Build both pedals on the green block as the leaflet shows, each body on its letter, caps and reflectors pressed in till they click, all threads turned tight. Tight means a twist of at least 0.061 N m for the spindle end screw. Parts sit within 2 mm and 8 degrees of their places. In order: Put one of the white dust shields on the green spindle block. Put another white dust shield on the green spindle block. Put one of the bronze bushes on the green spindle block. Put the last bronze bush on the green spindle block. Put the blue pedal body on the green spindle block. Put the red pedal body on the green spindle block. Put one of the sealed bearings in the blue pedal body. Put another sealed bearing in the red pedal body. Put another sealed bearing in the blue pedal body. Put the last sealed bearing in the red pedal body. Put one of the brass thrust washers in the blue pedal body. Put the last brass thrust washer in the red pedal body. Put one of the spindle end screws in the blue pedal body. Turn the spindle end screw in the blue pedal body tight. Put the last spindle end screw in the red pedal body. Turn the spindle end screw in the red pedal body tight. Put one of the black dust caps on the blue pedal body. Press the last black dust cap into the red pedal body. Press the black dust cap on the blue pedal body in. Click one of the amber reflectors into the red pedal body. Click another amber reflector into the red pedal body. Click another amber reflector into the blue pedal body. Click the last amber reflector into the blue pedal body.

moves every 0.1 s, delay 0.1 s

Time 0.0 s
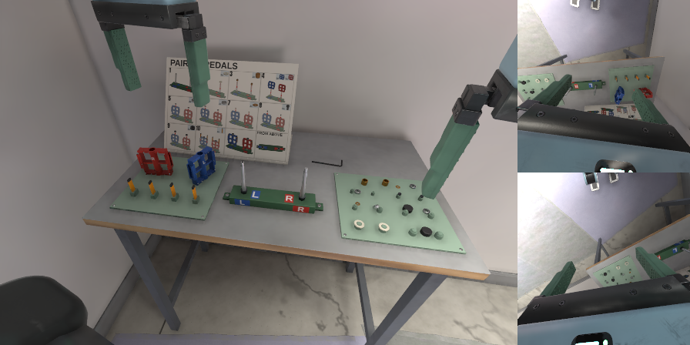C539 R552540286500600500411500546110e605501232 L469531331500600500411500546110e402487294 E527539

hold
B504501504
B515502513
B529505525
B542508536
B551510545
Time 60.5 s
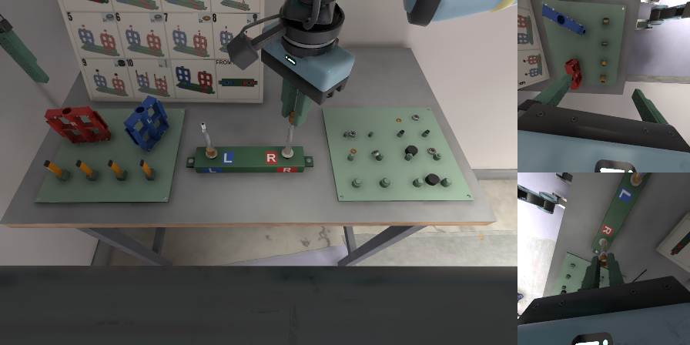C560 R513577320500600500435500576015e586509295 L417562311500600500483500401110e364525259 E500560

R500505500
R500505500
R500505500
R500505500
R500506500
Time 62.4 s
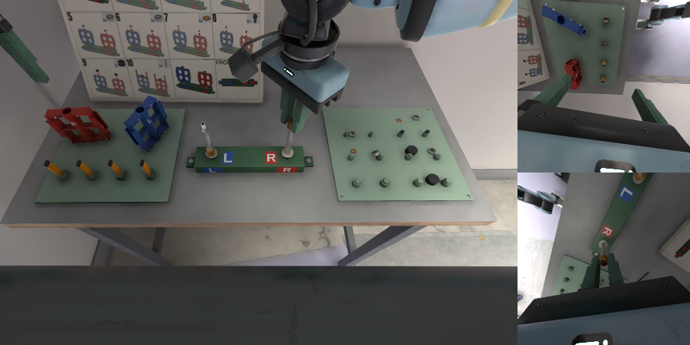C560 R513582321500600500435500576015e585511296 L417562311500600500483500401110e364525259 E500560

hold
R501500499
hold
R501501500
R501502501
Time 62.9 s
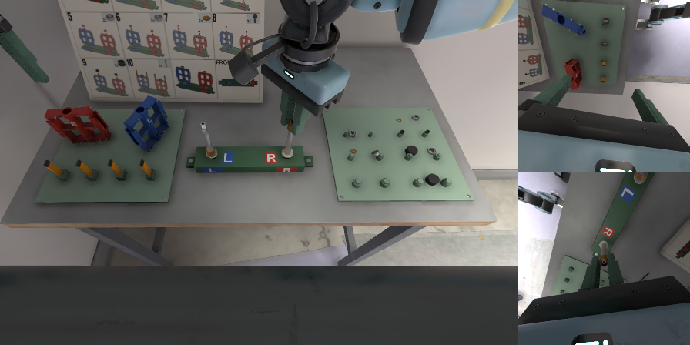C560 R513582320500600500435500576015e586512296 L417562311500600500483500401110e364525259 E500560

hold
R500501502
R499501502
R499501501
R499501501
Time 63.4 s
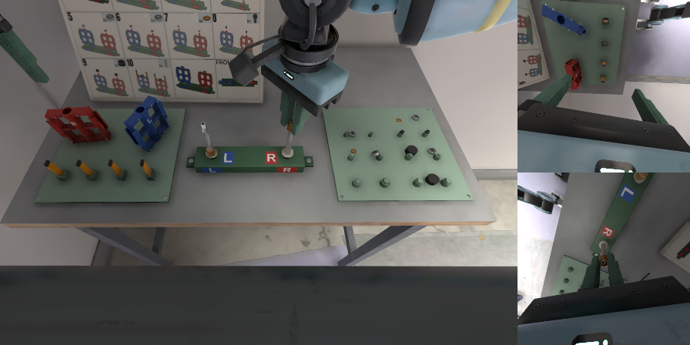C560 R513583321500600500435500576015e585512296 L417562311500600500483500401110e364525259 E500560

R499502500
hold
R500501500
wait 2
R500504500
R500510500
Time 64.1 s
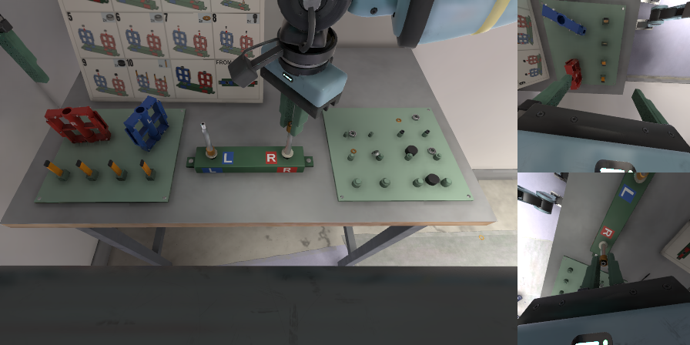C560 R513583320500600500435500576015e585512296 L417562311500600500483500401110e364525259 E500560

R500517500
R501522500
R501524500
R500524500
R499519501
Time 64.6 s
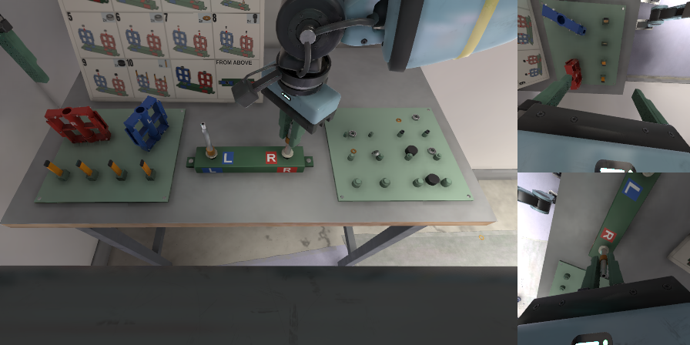C560 R514593320500600500435500576015e585517298 L417562311500600500483500401110e364525259 E500560

R500512500
R500505501
R500502501
hold
hold
R500502501
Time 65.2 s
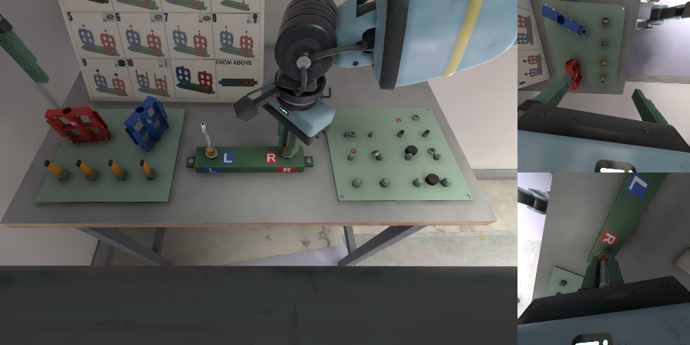C560 R513598320500600500435500576015e584520299 L417562311500600500483500401110e364525259 E500560

R500503501
R500504501
R500505501
R500505501
R500505501
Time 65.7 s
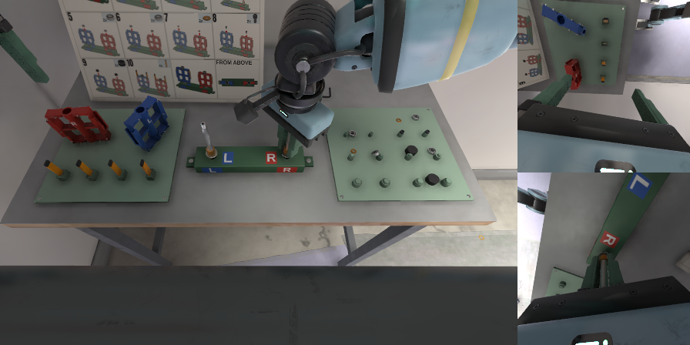C560 R513600320500600500435500576015e584521299 L417562311500600500483500401110e364525259 E500560

R500504501
R500505501
R500506501
R500506501
R499505501
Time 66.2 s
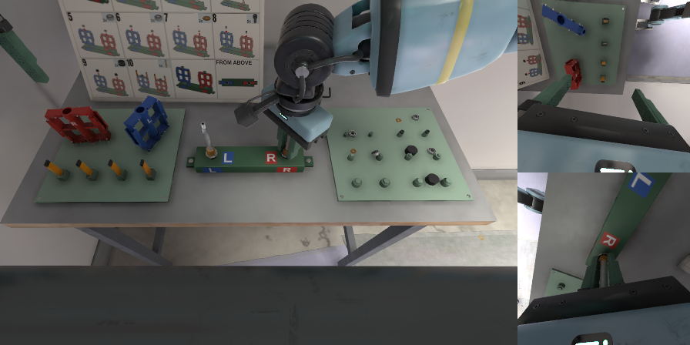C560 R514601320500600500435500576015e584522299 L417562311500600500483500401110e364525259 E500560

R500499500
hold
hold
hold
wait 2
R500500500500500500515
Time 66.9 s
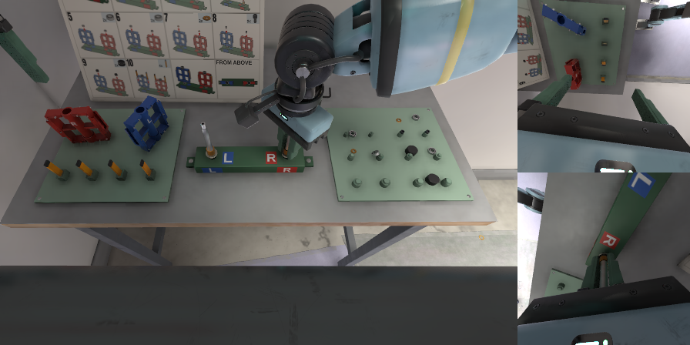C560 R514601320500600500435500576015e584522299 L417562311500600500483500401110e364525259 E500560

hold
hold
hold
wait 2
R505497505 L503503503500495500460
R512493510500500500506 L507506507500489500460
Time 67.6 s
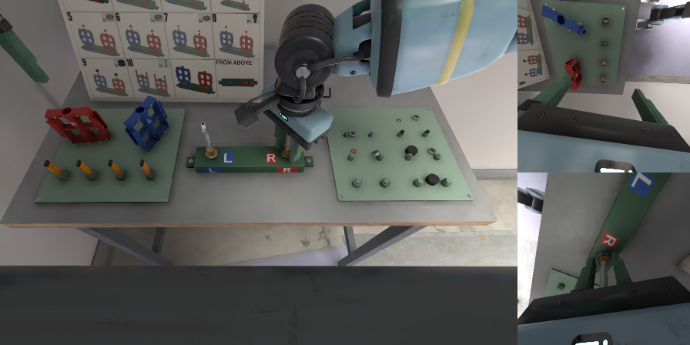C560 R514601320500600500435500576030e584522299 L417562311500600500483500401110e364525259 E500560

R523490514499502502500 L513510513500481500460
R533488516498504504500 L517513518501474500460
R542489512497507507500 L520515521501470500463
R546492505497510510500e550504476 L521516522500468500500e516497522
R548495500496513512500e552506470 L521516522500467500500
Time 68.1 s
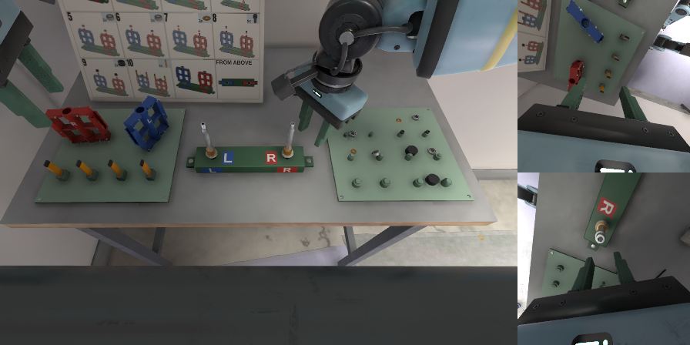C560 R528596327494600498440498580036e598522294 L424567318500600500521500402053e369525267 E500560

R548495498495514512500 L521516522501467500500
R549495498495514513500 L521517521501467500500
R549494499495514513500 L521516521501467500500
R549495499495514513500 L519515520501470500500
R548495498495514513500e530510463 L516515517501474500500
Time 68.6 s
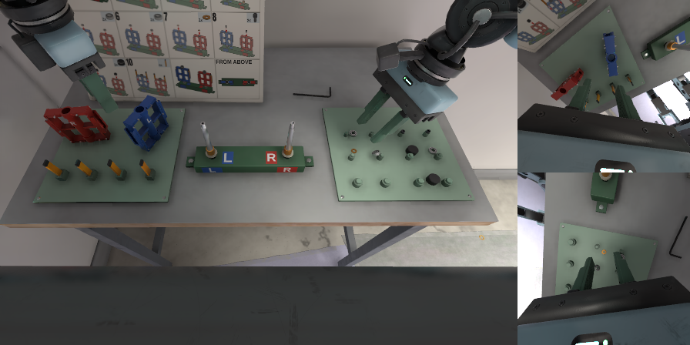C560 R554593326470595495463494593036e625528275 L435576330500600500574500433045e379525279 E500560

R548494498495514513500 L511513512500482500500
R548494499495513513500 L506511507500490500500
R547495499495513513500 L502508503
R543495500495512512500 L500505500501499500500
R532496500497509508500 L500502499
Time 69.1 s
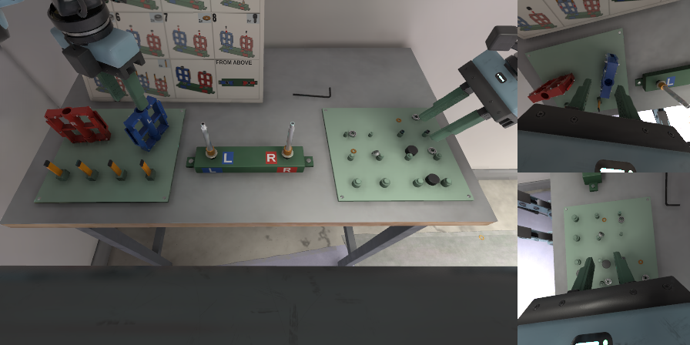C560 R580590326446584497490497599036e638534256 L441583336500600500591500458045e384527284 E500560

R520498500498506505500 L500501500500500500500
R509498500
R503500500
hold
hold
L501501500500500500468
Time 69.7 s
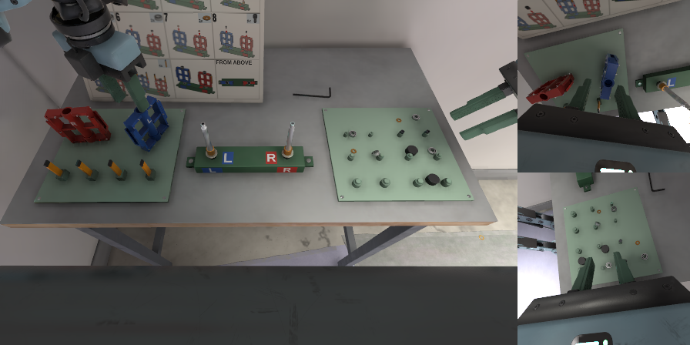C560 R590589326439579500500500600036e640536250 L441583336500600500591500458045e384527284 E500560

L501502499500499500500
L502503499
L503503499500498500500
L503504499
L503504499500498500500
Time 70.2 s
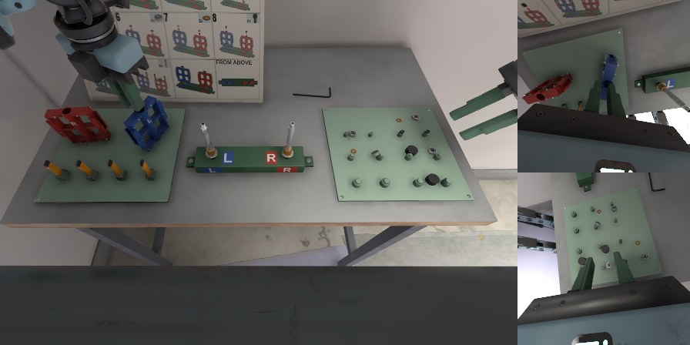C560 R590589326439579500500500600036e640536250 L442584336500600500591500459013e384528285 E500560

L503504499
L502504499500499500500
L501504500
L500504500
L500505500
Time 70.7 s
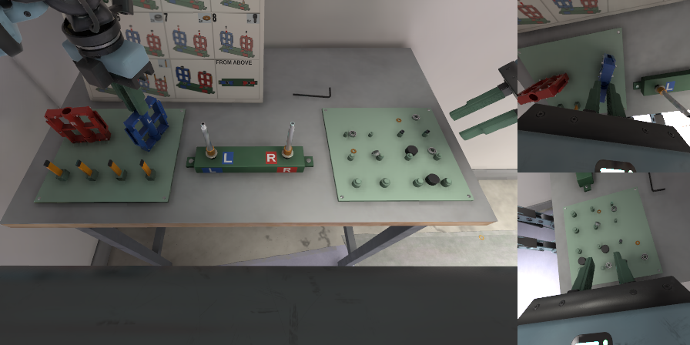C560 R590589326439579500500500600036e640536250 L443587335500600500592500462013e385529285 E500560

L500500500
hold
hold
hold
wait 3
L500499500500500500523
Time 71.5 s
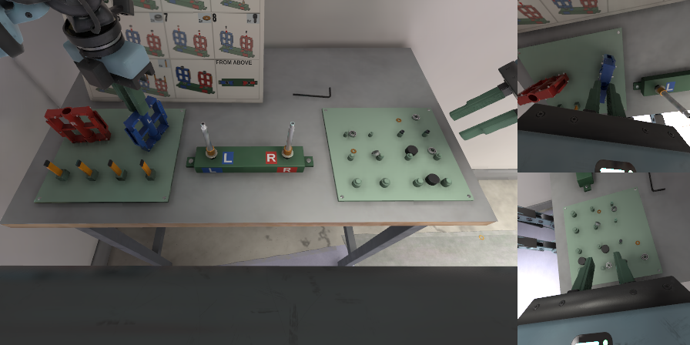C560 R590589326439579500500500600036e640536251 L443587335500600500592500462013e385529285 E500560

hold
hold
hold
L500501500
L500505500
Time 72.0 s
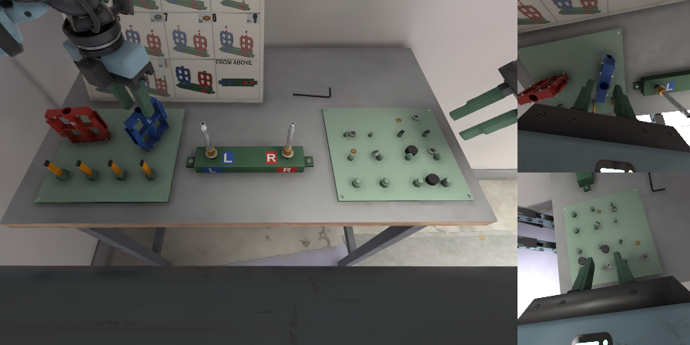C560 R590589326439579500500500600036e640536250 L443586335500600500592500462036e385529285 E500560

L500510500
L500512500
L500511500
L500506500
L500502500500500500464
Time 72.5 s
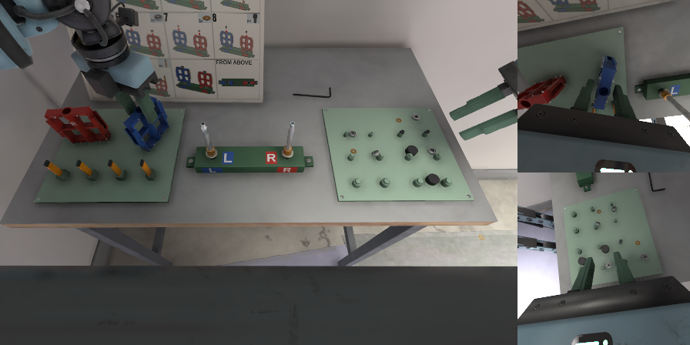C560 R590589326439579500500500600036e640536250 L443591335500600500592500462036e385531285 E500560

hold
hold
hold
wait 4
L502495497500505500500
L505488493500512500500
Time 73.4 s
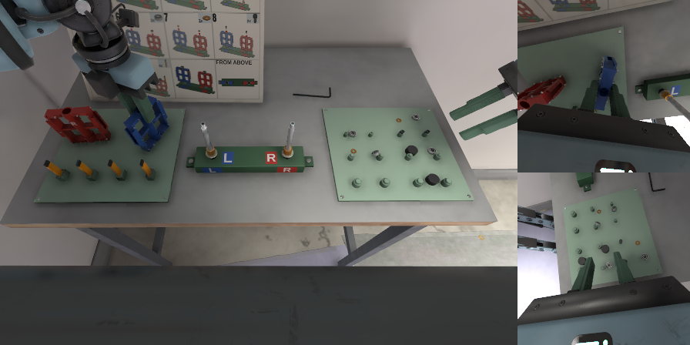C560 R590589326439579500500500600036e640536250 L443591335500600500592500462022e385531286 E500560

L509478488500521500500
L511470483500528500500
L513465481500533500500
L514464480499535500500e503483499
L515464479499536500500e504481499
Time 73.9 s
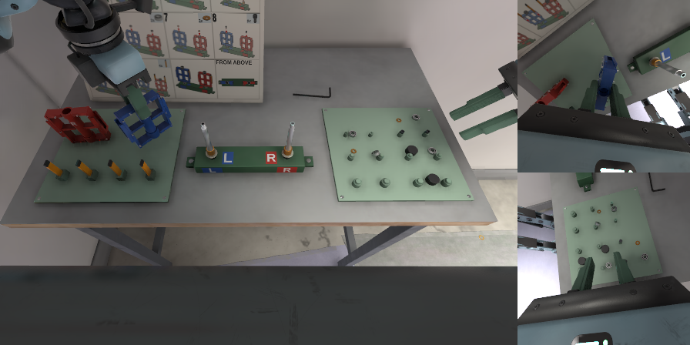C560 R590589326439579500500500600036e640536250 L448579328500600501568501427022e384526285 E500560

L515465480499535500500
L515468481499533500500
L514471483500529500500
L512480487500521500500
L511489493499512500500
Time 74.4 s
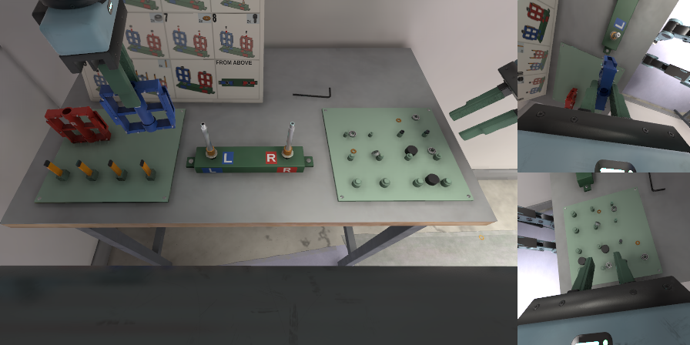C560 R590589326439579500500500600036e640536251 L455562318500600500512500401022e387518285 E500560

L508496497499505500500
L505499500500502500500
L503500500
hold
hold
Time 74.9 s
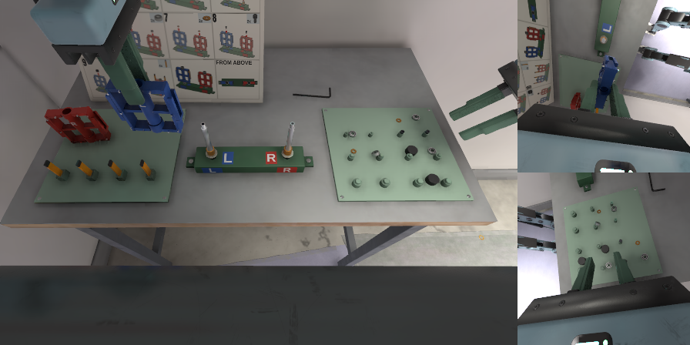C560 R590589326439579500500500600036e640536251 L459559316500600500500500400022e390517286 E500560

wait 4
L504500501500499500500
L509500502
L516500504500498500500
L521500505
L524501505501498500500
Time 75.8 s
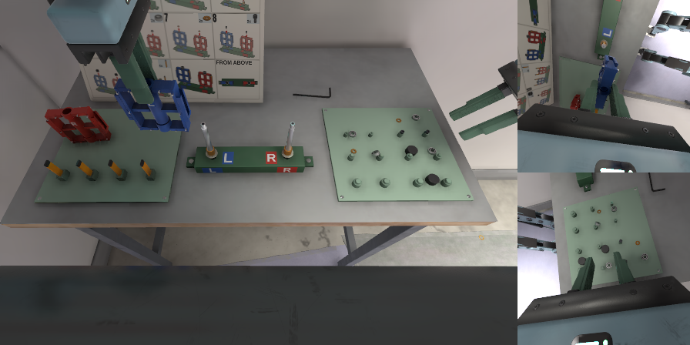C560 R590589326439579500500500600036e640536251 L463559317500600500502500400022e393517288 E500560

L525501505501497499500e520494509
L522502505
L516503504500498500500
L509505502
L504506501
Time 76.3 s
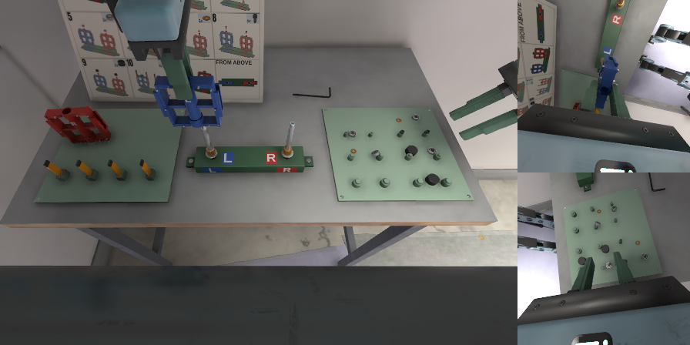C560 R590589326439579500500500600036e640536250 L475560319500600500506500400022e403515293 E500560

L501506500
L500506500
L500505500
L500503500
L500501500
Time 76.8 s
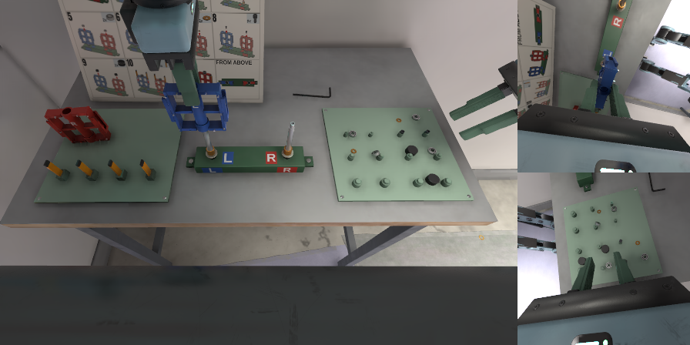C560 R590589326439579500500500600036e640536250 L476563320500600500507500400022e404517294 E500560

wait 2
L500500500
L500501500
L500502500
L500503500
L500504500
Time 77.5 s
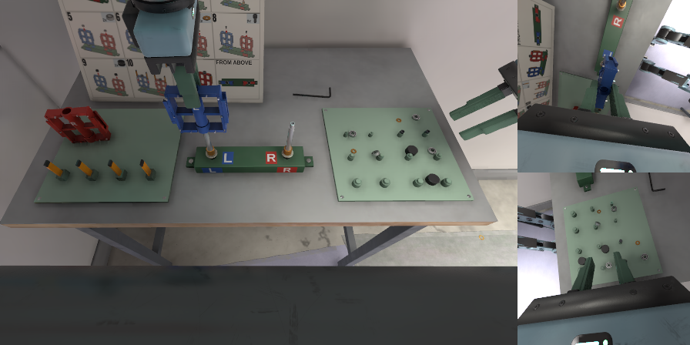C560 R590589326439579500500500600036e640536250 L476564320500600500506500400022e404517294 E500560

L500505500
L500505500
L500505499
L500505499
L500505500
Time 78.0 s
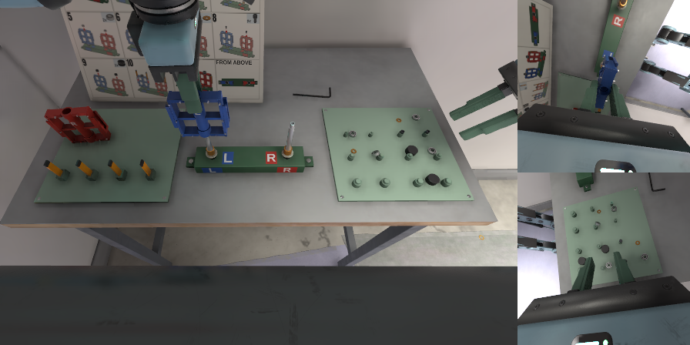C560 R590589326439579500500500600036e640536250 L476567320500600500507500400022e404519294 E500560

L500505500
L500500500
hold
hold
L500499500
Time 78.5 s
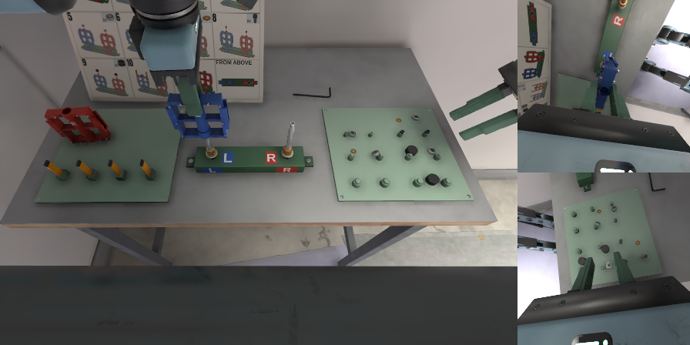C560 R590589326439579500500500600036e640536250 L476568320500600500507500400022e403519295 E500560

hold
hold
L500501501500500501500
L501502502
L502501502
L502500500499500500500
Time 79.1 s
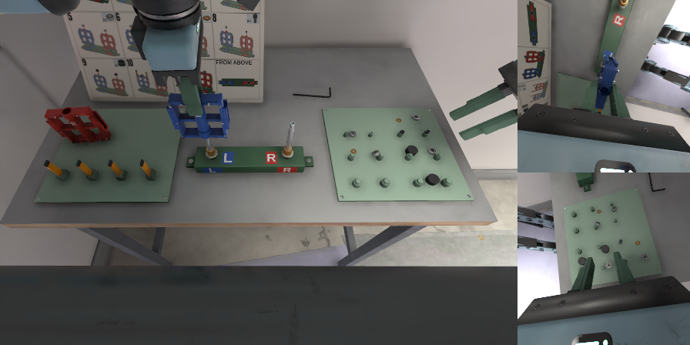C560 R590589326439579500500500600036e640536250 L476568320499600500506500400022e404519295 E500560

L501499498499500499500
L499499497500500498500
L498500497501500497500
L497500497
L497500498501500500500
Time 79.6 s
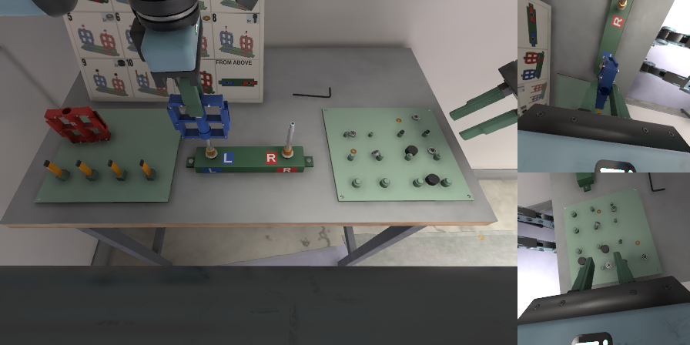C560 R590589326439579500500500600036e640536250 L476568319502600500507500400022e403520294 E500560

L497499500501500502500
L499499502
L501499503499500502500
L503500504499500502500
L504500503498500501500
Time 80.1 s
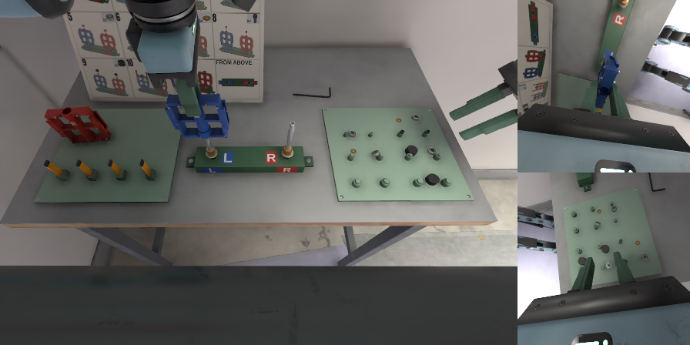C560 R590589326439579500500500600036e640536251 L475568320500600501507501400022e403520294 E500560

L504500501
L503499499499500499500
L500499497501500498500
L497500498
L497500499501500500500
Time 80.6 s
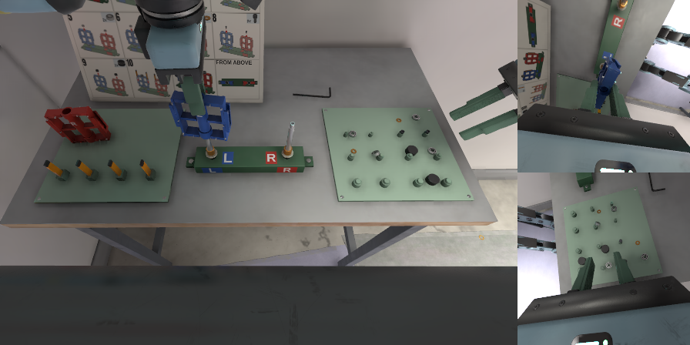C560 R590589326439579500500500600036e640536250 L477568320500600499507499400022e404520295 E500560

hold
hold
hold
hold
L499501500
L499503500
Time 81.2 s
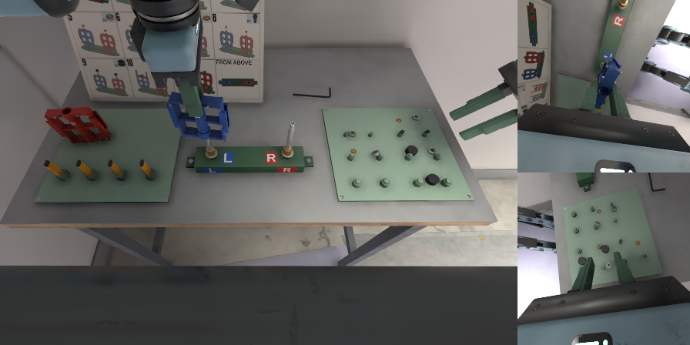C560 R590589326439579500500500600036e640536250 L476569320500600500507500400022e403520295 E500560

L500504499
L500505499
L500505500
L500505500
L500505500
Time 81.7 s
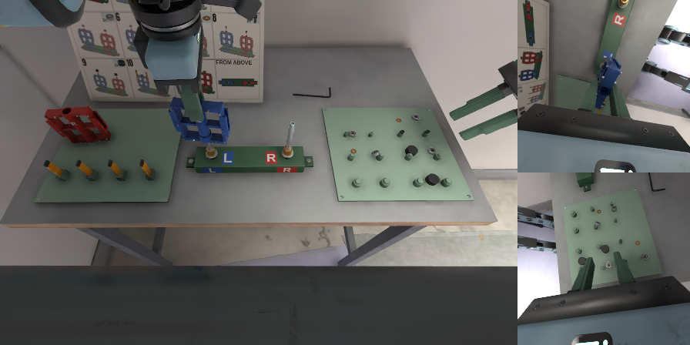C560 R590589326439579500500500600036e640536250 L476571320500600500507500400022e403521295 E500560

L500505500
L500505500
L500505500
L500505500
L500505500
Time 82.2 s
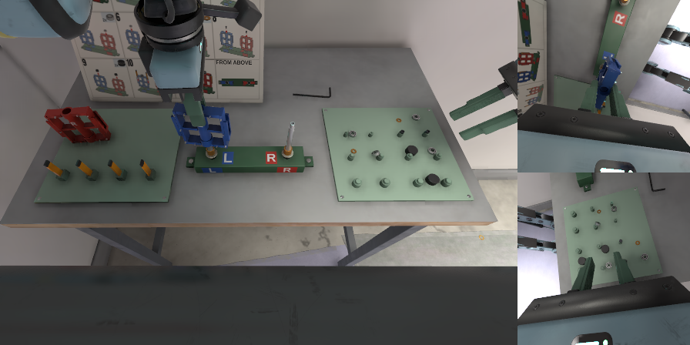C560 R590589326439579500500500600036e640536250 L476574320500600500507500400022e403523295 E500560

L500505500
L500505500
L500505500
L500505500
L500505500
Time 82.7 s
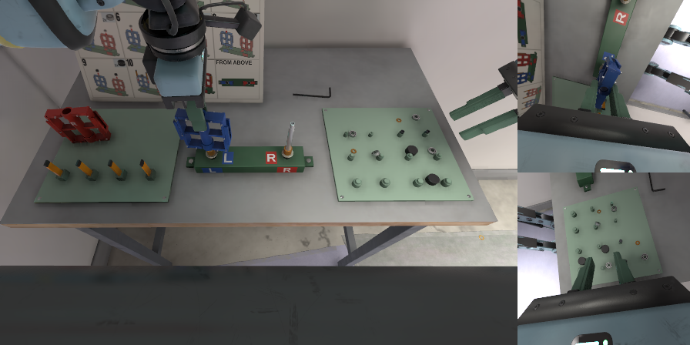C560 R590589326439579500500500600036e640536250 L476577320500600500507500400022e403524295 E500560

L500505499
L500504499
L500504500
L500505500
L500500500
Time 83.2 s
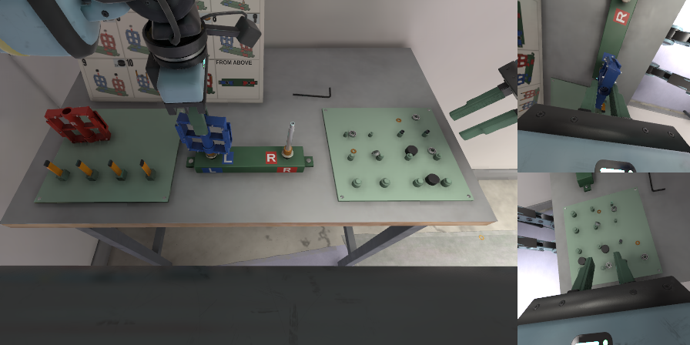C560 R590589326439579500500500600036e640536251 L476579320500600500507500400022e403526296 E500560

hold
hold
hold
hold
hold
L501501500500500502500
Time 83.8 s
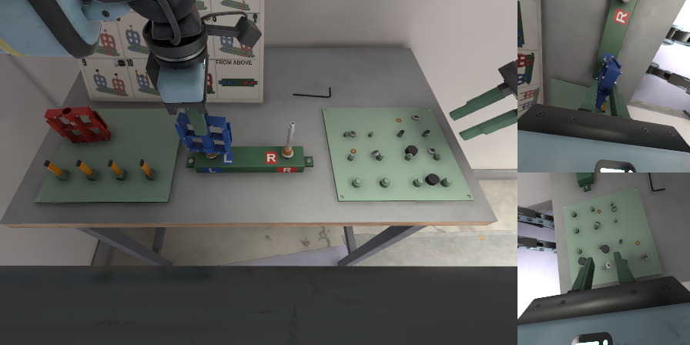C560 R590589326439579500500500600036e640536251 L476579320500600500507500400022e403526296 E500560

L502502501500500503500
L501502501498500501500
L500502502497500499500
L499502501498500497500
L498502499500500496500
